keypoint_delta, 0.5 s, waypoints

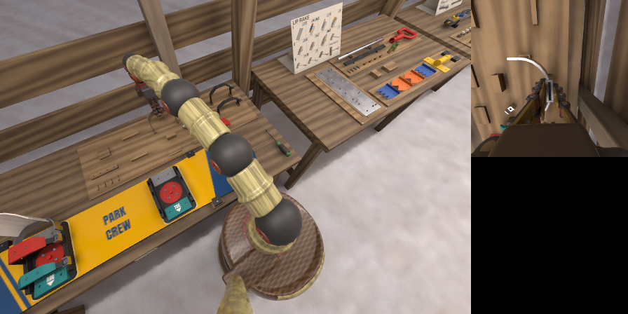R -422 785 714, -1 100 1, -52 -1 85, 14. Base. Camera 864, 1 88 47, 100 -1 0

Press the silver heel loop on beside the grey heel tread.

R534467308495499511509500488 B500500500
